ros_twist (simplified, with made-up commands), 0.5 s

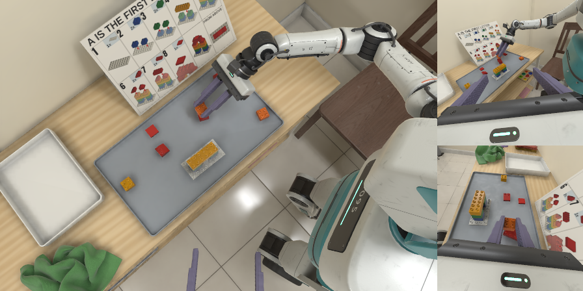R 565 -97 88, 34 69 -64, 89 -45 0, 30. L 303 221 243, 41 -82 -41, -89 -46 2, 128. Camera 357 168 1029, 11 -20 -97, -86 -50 0

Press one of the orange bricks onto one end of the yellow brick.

right_twist: {linear: {x: -0.078, y: 0.191, z: 0.066}, angular: {x: -0.01, y: -0.01, z: 0.14}}
right_gripper: {position: 0.000}
left_twist: {linear: {x: 0.000, y: 0.000, z: 0.000}, angular: {x: 0.00, y: 0.00, z: 0.00}}
left_gripper: {position: 0.128}
